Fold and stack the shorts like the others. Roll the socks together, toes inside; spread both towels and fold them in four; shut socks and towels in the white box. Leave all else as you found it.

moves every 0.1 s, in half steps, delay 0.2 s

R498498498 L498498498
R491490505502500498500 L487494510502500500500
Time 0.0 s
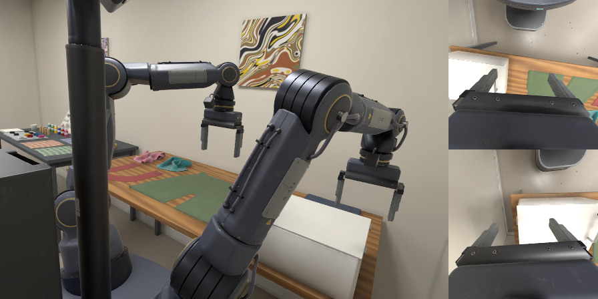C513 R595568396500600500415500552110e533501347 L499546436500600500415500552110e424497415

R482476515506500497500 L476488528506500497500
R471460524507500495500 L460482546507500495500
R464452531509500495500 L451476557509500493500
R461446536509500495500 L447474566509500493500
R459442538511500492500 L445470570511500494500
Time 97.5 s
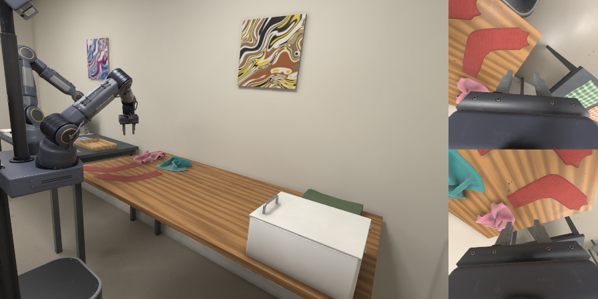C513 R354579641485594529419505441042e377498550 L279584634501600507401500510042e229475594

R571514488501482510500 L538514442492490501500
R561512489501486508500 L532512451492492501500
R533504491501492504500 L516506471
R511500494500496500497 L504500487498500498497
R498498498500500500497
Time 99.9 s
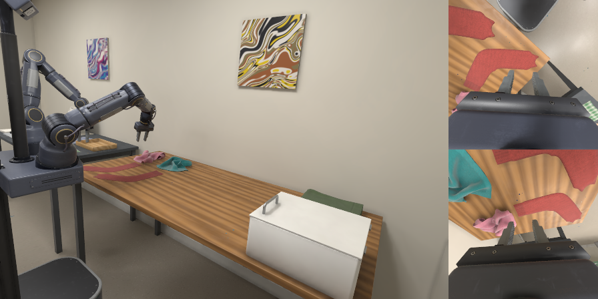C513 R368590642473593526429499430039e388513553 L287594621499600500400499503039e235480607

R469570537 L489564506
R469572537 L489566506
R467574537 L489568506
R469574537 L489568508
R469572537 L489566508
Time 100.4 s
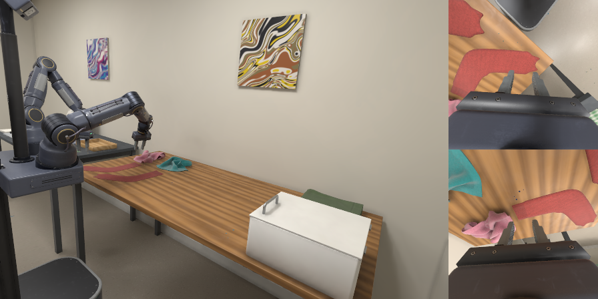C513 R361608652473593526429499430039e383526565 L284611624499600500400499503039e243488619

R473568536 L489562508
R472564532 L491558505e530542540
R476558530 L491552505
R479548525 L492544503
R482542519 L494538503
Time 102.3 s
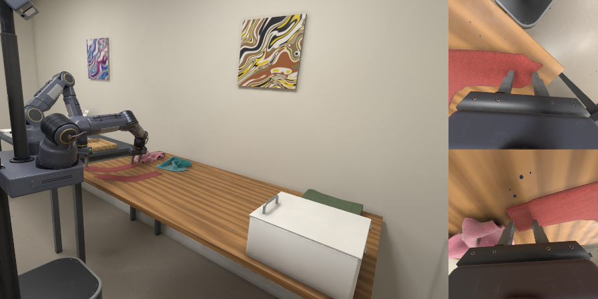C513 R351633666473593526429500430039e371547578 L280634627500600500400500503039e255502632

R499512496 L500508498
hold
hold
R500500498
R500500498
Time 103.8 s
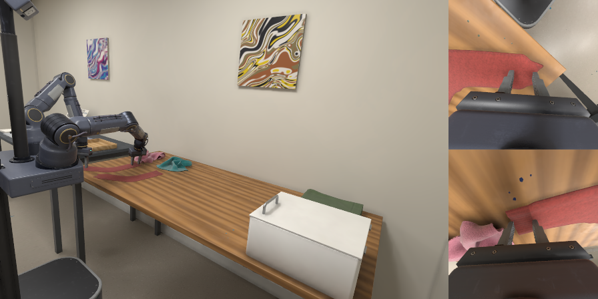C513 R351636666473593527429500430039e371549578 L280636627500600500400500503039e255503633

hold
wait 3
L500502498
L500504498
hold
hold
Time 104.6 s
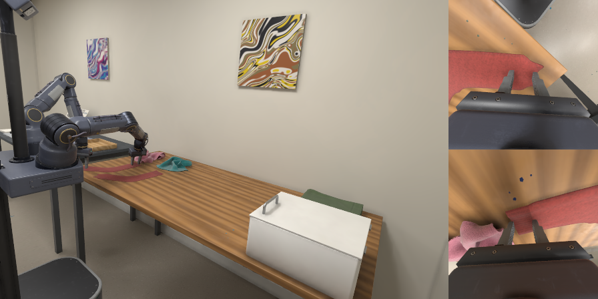C513 R351636666473593527429500430039e371549578 L280637627500600500400500503038e256504634

R499506496500500500496 L500502498500500500496
hold
hold
hold
L498502498500500500497
R499504496498500500497
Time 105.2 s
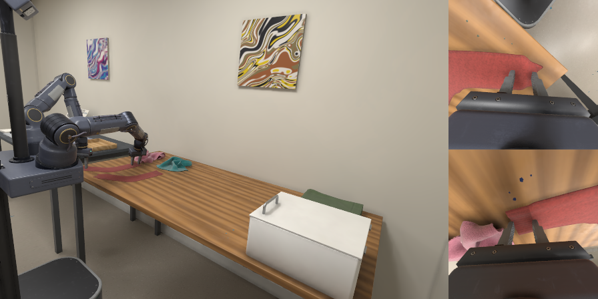C513 R351636666473593527429500430035e371549578 L280637627500600500400500503035e256504634

hold
hold
hold
R497504496500500500496 L499502496500500502496
hold
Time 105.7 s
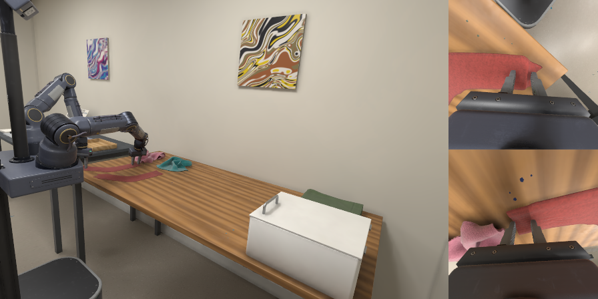C513 R351636666473593527429500430032e371549578 L280637627500600500400500503032e256504634

hold
hold
R499504496500500500496 L500502498500500500496
hold
R499504496498500500497 L498502498500500500497
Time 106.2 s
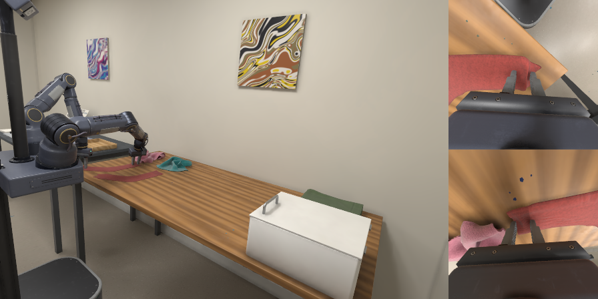C513 R351636666474593527429500430025e371548578 L280637627500600500400500503024e256504634

hold
hold
hold
R497504496500500500496 L497502496500498502496
hold
R499504496500500500497 L499502496500500500497
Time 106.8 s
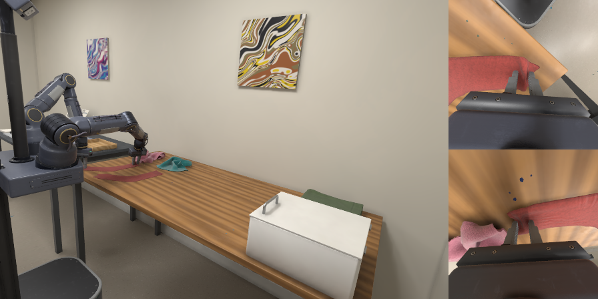C513 R351636666474593527429500430019e371549578 L280637627500600500400500503018e256504634

hold
hold
hold
R499504496500500500496 L500502498500500500496
hold
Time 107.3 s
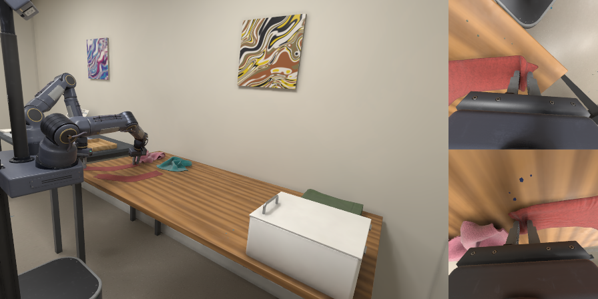C513 R351636666474593527429500430017e371548578 L280637627500600500400500503016e256504634

R497504496500500500497 L498502498500500502497
hold
R500504498498500500497 L499502496500500500497
hold
L497502496500500500504
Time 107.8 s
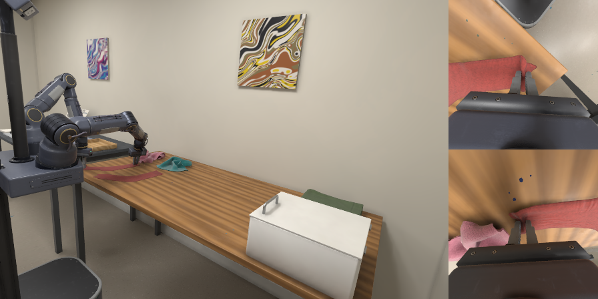C513 R351636666474593527428500430007e371548578 L280637627500600500400500503004e256504634

hold
R497502496500498500497 L499502496500500500497
hold
R499502496500500500500
R500502498 L499502496498500502497
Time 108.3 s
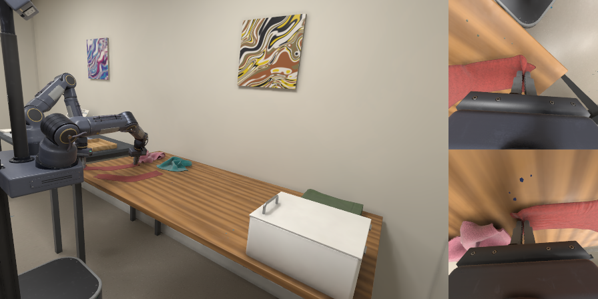C513 R351636665473593526429500430004e371549578 L280637627500600501400500503006e256504634

hold
R500502498500500500506 L498502498500500500500
hold
L497502496500500500506
hold
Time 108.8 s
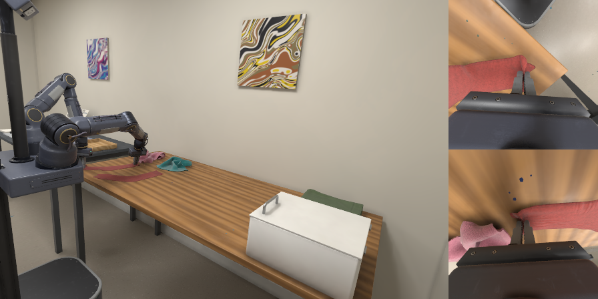C513 R351636665473593526429500430004e371549578 L280637627500600500400500503003e256504634

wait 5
R499486496 L499486496
R501468496 L501470496
R505452495 L503456494
R509446493500502500500 L505450491500502500500
R513440490 L509446493
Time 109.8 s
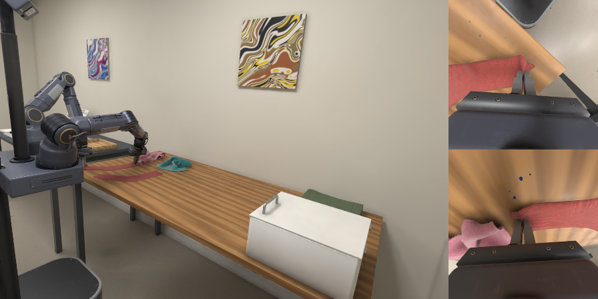C513 R351632665474593526429500430004e372545578 L281633627500600500400500503004e253500631

R514440488500502500500e518464483 L513446490
R518436483e523464479 L516442486500502500500
R525430476500502500500 L520436481
R532428469 L527432474500502500500
R539430462500502500500 L532430467
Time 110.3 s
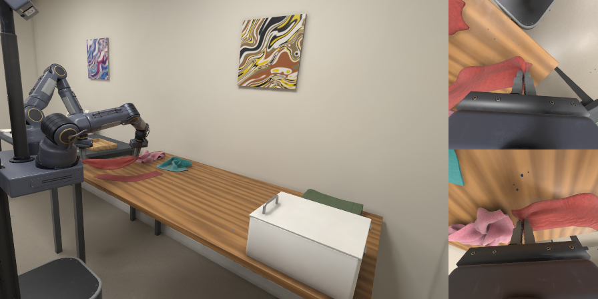C513 R355616663474593527428500431004e377533572 L284618625500600500400500504004e246490622

R543440458 L537436461500502500500
R544452453500502500500 L543446458
R546472451500502500500 L544462455500504500500
R550486451 L546476455
R550494451500502500500 L546490455498502500500e534506509
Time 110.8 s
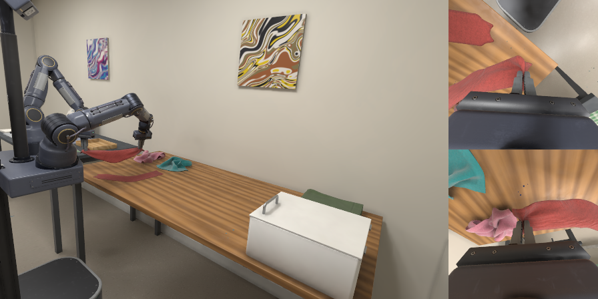C513 R365601652475593527426500432004e385521561 L293603616500600501400500506004e245482612

R552494450500504500500 L550494455498502500500e540510515
R553496448 L550496453500502500500e548510511
R555496446500502500500 L552496450500502500500
R555496444500502500500 L554498450500502500500
R555498444 L554498450500502500500
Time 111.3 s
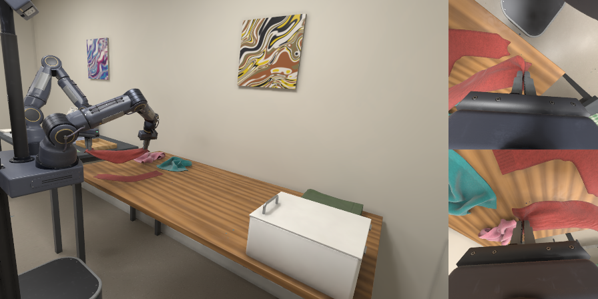C513 R379600640475593528425500434004e393517549 L305600604500600500400500508004e256483614

R555498444500502500500 L552498452500502500500
R555498446 L552498452
R551498446500502500500 L550498453500502498500
R547498449500502500500 L548498455e550514495
R548498451 L547498457500502500500
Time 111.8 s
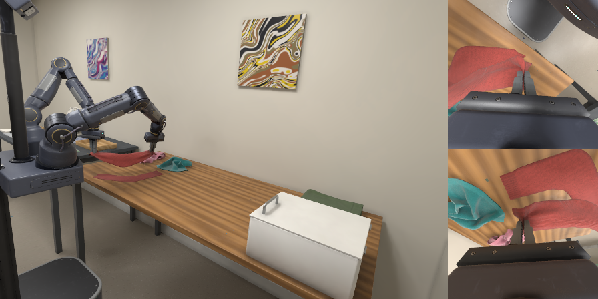C513 R393600625476593529424500435004e399514536 L319600592499600500400499510004e271485612

R544498455 L543498462500502500500
R539498458500502500500 L539498464
R532498465 L532500469500502498500
R519498477 L519500479
R505498493
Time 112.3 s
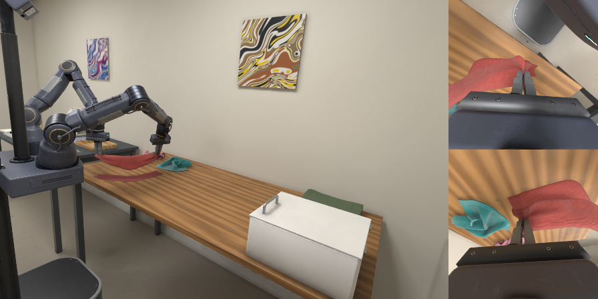C513 R405600614476593529423500436004e402513526 L331600582500600500401499511004e282488609

hold
hold
hold
hold
L496498501
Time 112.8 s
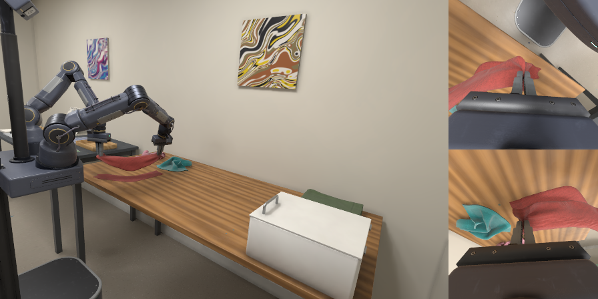C513 R407600612476593529423500437004e403513525 L333600580500600500401500512004e283488609

R496498501
hold
L498500500
R498498500
hold
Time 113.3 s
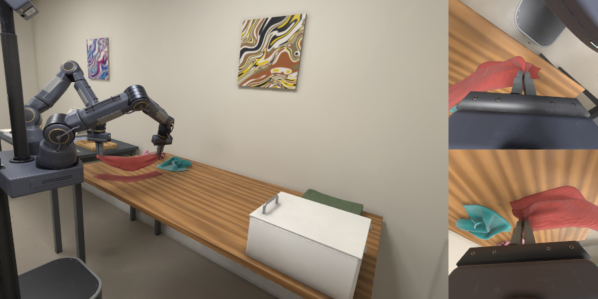C513 R406600612476593529423500437004e403513525 L333600580500600500401500512004e283488609

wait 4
R497508496 L500508498
R497516492 L501518496
R497524490 L503524494
R497526492 L505526493
R495528495 L503528495500500500500
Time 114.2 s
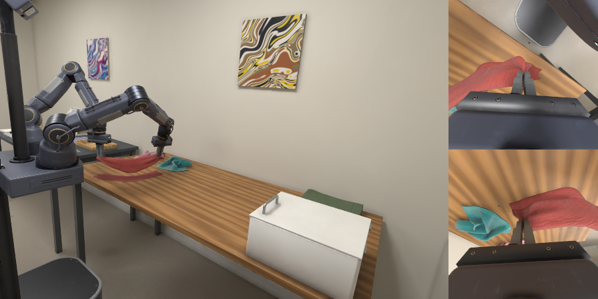C513 R406603611476593529423500437004e403514525 L333603580500600500401500512004e286490609

R495530495 L502532498
R497530494e510522503 L502532498e525522507
R497532496e510524503 L500532498
R496532499 L498532500
R494532503 L497534505
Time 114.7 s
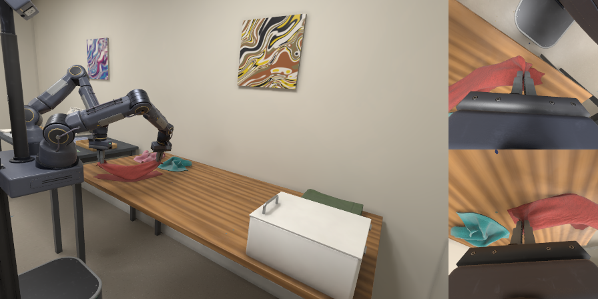C513 R406611610476593529423500437004e405519526 L334611579500600500401500512004e292494609

R491532509 L494534513
R486530518 L491532521
R483530523 L488530528
R480528527 L488530532
R480526527 L488528530
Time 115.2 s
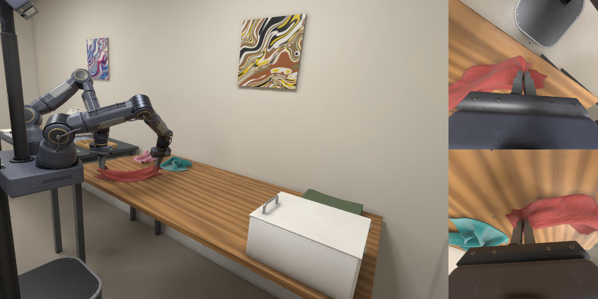C513 R404620613476593529423500437004e406524530 L333620583500600500401500512003e296498611

R482526527 L488528530
R483526525 L489526526
R485524522 L489524524
R485522522 L489524524
R487518522 L489522524
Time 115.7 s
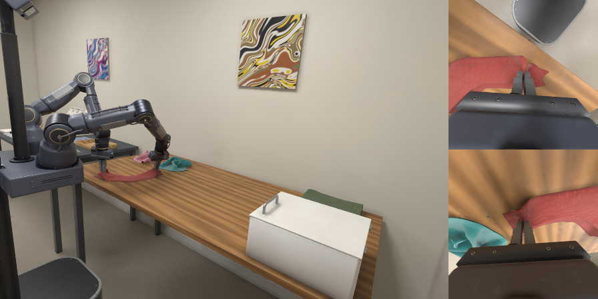C513 R400627620476593529423500437004e405530538 L331628590500600500401500512003e297503614

R487518520 L491520519e499520518
R488516518 L490518518
R488514516 L490516518
R490510514 L492512515
L495506507
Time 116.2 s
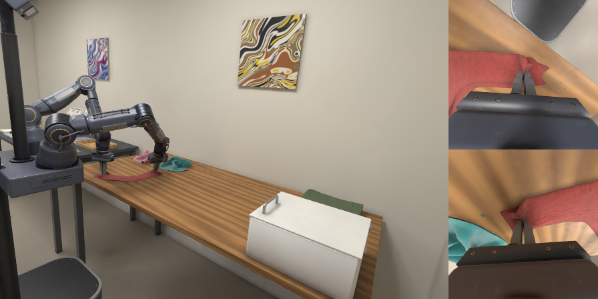C513 R397632625476593529423500437004e403535543 L329633596500600500401500512003e297506618

R496500503 L498502500
hold
hold
R495498505 L496498503
R493496511 L495498507
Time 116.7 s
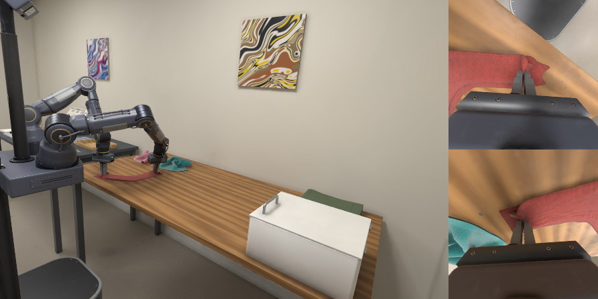C513 R397633627476593529423500437004e403535544 L329634597500600500401500512003e297507618

R492496515 L493496509
R492496513 L493498509
R493506507 L495506505
R496514503 L496514501
R498512500 L498512498
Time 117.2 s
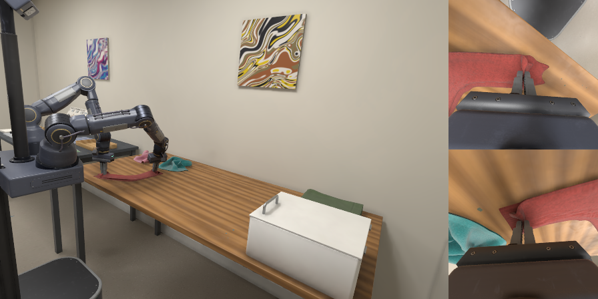C513 R395633630476593529423500437004e402536547 L328634599500600500401500512003e295507620

hold
hold
hold
R502498502500500500510 L496500501500500500510
R503498506500500500517 L492500501500500500519
R505498507 L486500500
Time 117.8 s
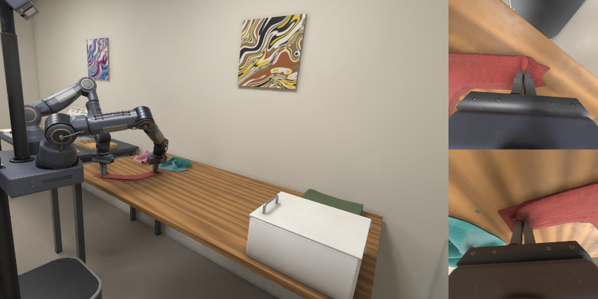C513 R395635630476593529423500437004e402538547 L328636599500600500401500512003e297508619

R505498507500500500529 L484498500500500500533
R505500509 L484498500
R505500509500500500521 L484500500500500500520
R505498507 L486500500
R505498505 L488500500
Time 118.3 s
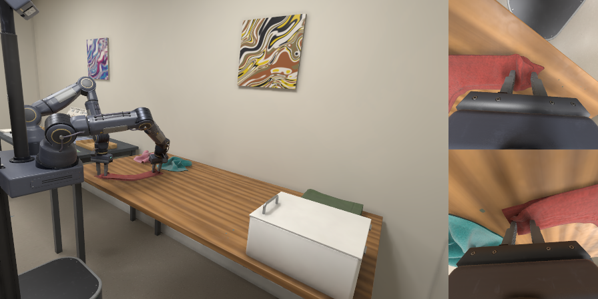C513 R397635632476593529423500437040e401540549 L325636599500600500401500512043e296507619

hold
R500494500 L496496499
R498474498 L498484500
R498450498500500500503 L498472500
R498438500 L498466498
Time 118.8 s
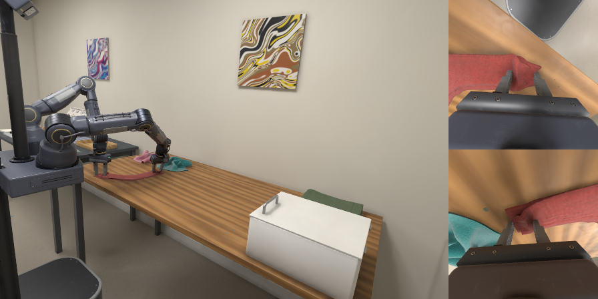C513 R398634633476593529423500437042e401539549 L323635599500600500401500512046e294506619

R500440498 L498466498
R510450484500494498500 L500478498
R522462469500486498500
R532466453498480500500
R539462444498478500504
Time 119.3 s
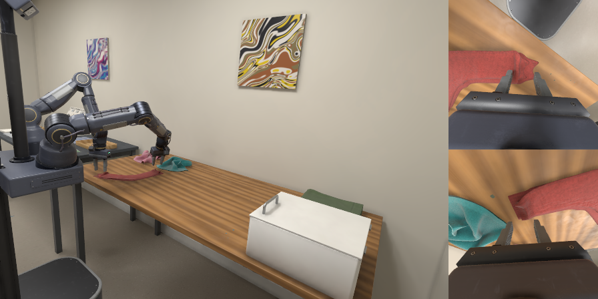C513 R400620631476593528425500434045e401530545 L323628600500600500401500512046e290502619

R542454440500476498500e519488451 L498498498
R545450433500472498500
R549448431500470498500
R551448430498472500504
R551448430498472500500
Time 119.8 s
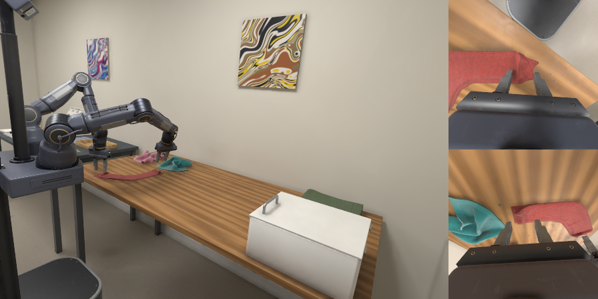C513 R410610616471593522441501419049e406526532 L323628599500600500401500512046e290502619

R549450431498472498500
R544454437500474498500
R540456442500476498500
R535462449498478498500
R528468458498482498503
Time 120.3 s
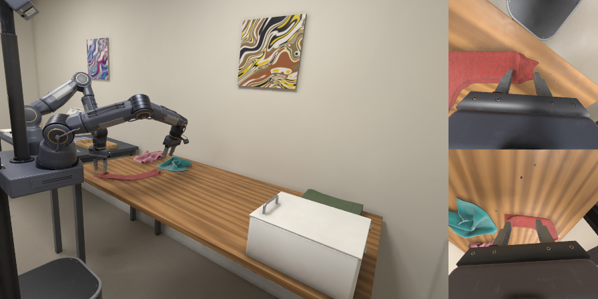C513 R423597599468594514462501408053e407522523 L323628599500600500401500512046e290502619

R515482476
hold
R498498498500500500500
R496498501
hold
